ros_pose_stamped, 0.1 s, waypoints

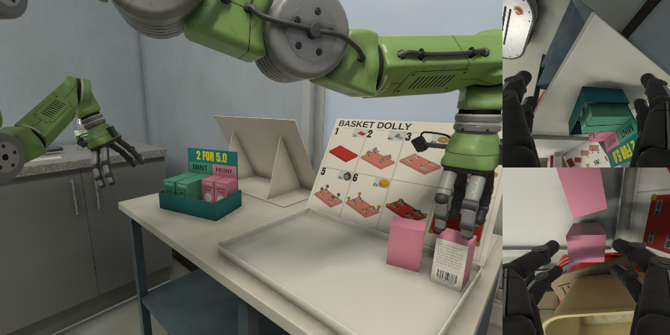R 618 -496 120, 0 0 -100, 100 -2 0, 64, tips 18 -40 147, 18 40 147, -18 40 147, -18 -40 146. L 337 299 115, 33 -17 -93, 82 55 19, 126, tips 19 74 147, 18 -74 146, -18 -74 146, -18 74 147. Base. Camera 51 -587 320, 66 72 -23, 73 -68 -1
right_pose: {position: {x: 0.6184, y: -0.4955, z: 0.1197}, orientation: {x: -0.713, y: -0.702, z: 0.000, w: 0.001}}
right_gripper: {position: 0.0637}
right_thumb: {thumb_x: 0.0184, thumb_y: -0.0399, thumb_z: 0.1466}
right_index: {index_x: 0.0184, index_y: 0.0398, index_z: 0.1466}
right_middle: {middle_x: -0.0184, middle_y: 0.0401, middle_z: 0.1467}
right_ring: {ring_x: -0.0184, ring_y: -0.0402, ring_z: 0.1465}
left_pose: {position: {x: 0.3371, y: 0.2994, z: 0.1152}, orientation: {x: 0.477, y: 0.858, z: 0.005, w: 0.190}}
left_gripper: {position: 0.1261}
left_thumb: {thumb_x: 0.0186, thumb_y: 0.0742, thumb_z: 0.1467}
left_index: {index_x: 0.0184, index_y: -0.0743, index_z: 0.1461}
left_middle: {middle_x: -0.0184, middle_y: -0.0743, middle_z: 0.1464}
left_ring: {ring_x: -0.0184, ring_y: 0.0744, ring_z: 0.1469}
base: {forward: 0.0000, left: 0.0000, turn_left: 0.000}

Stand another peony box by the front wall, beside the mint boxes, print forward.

right_pose: {position: {x: 0.6190, y: -0.4943, z: 0.1034}, orientation: {x: -0.712, y: -0.703, z: 0.001, w: -0.001}}
right_gripper: {position: 0.0579}
right_thumb: {thumb_x: 0.0184, thumb_y: -0.0374, thumb_z: 0.1465}
right_index: {index_x: 0.0184, index_y: 0.0369, index_z: 0.1466}
right_middle: {middle_x: -0.0184, middle_y: 0.0372, middle_z: 0.1467}
right_ring: {ring_x: -0.0184, ring_y: -0.0373, ring_z: 0.1465}
left_pose: {position: {x: 0.3372, y: 0.3002, z: 0.1149}, orientation: {x: 0.477, y: 0.858, z: 0.005, w: 0.190}}
left_gripper: {position: 0.1258}
left_thumb: {thumb_x: 0.0179, thumb_y: 0.0746, thumb_z: 0.1460}
left_index: {index_x: 0.0184, index_y: -0.0748, index_z: 0.1468}
left_middle: {middle_x: -0.0184, middle_y: -0.0744, middle_z: 0.1464}
left_ring: {ring_x: -0.0184, ring_y: 0.0745, ring_z: 0.1468}
base: {forward: -0.0009, left: 0.0005, turn_left: 0.000}
